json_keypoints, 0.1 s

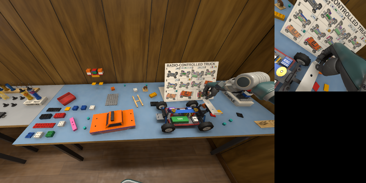R 623 -331 974, -1 0 -100, 95 30 -1, 0, tips 15 40 124, 23 54 125, 6 52 125, -10 42 56, -22 42 51. Base. Camera 135 12 1392, 72 16 -67, 21 -98 0
{"arm": {"points": [623.8, -330.9, 1094.4, 613.4, -334.2, 974.5, 632.5, -328.2, 974.3], "thumb": [15.2, 39.8, 124.2], "index": [23.1, 53.9, 125.2], "middle": [5.9, 51.9, 125.4], "ring": [-9.9, 42.1, 56.0], "little": [-21.8, 41.9, 50.6]}, "base": [0.0, 0.0, 0.000]}

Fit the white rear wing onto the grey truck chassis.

{"arm": {"points": [624.0, -331.0, 1093.6, 613.4, -334.0, 973.7, 632.4, -327.8, 973.5], "thumb": [16.3, 48.0, 121.6], "index": [22.4, 50.3, 124.0], "middle": [5.7, 48.1, 123.7], "ring": [-10.4, 41.6, 56.6], "little": [-21.2, 41.5, 50.9]}, "base": [-0.1, -0.1, 0.000]}
